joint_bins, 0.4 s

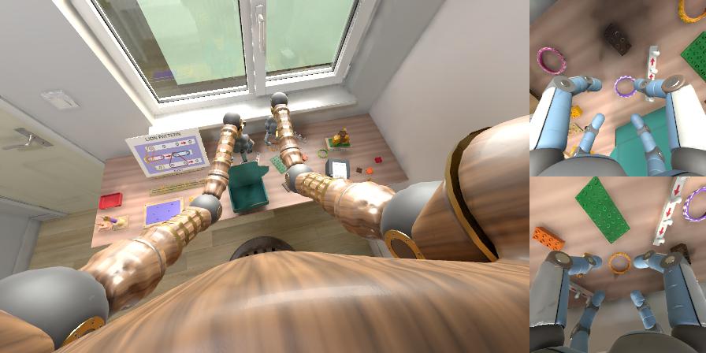R joints -12 30 19 63 -9 -92 -35, 755 -233 874, 0 0 -100, 87 50 0, 83, tips 0 -51 178, 52 0 179, 0 52 179, -52 0 179. L joints -24 27 4 67 -2 -93 125, 694 -3 869, 0 0 -100, 25 -97 0, 84, tips 0 52 179, 52 0 179, 0 -52 179, -51 0 179. Torso joints 573. Base. Camera 98 -17 1795, 42 -9 -90, -22 -98 0

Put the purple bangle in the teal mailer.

128 128 128 129 128 128 128 109 128 128 128 128 128 128 128 128 128 128 128 128 128 128 128 129 128 128 128 110 128 128 128 128 128 128 128 128 128 128 128 128 128 130 101 138
